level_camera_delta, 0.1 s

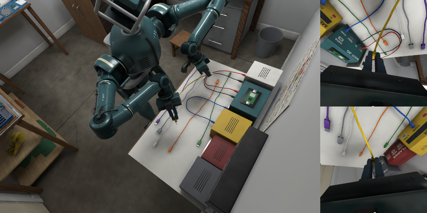R -54 819 391, 21 88 -44, 98 -16 15, 9. L 139 814 639, 48 87 -7, -16 16 97, 9. Base. Camera 982, -14 86 48, 99 15 0

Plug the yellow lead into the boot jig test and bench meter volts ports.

R537500513501482496491 L520500486496518499491 B500500500
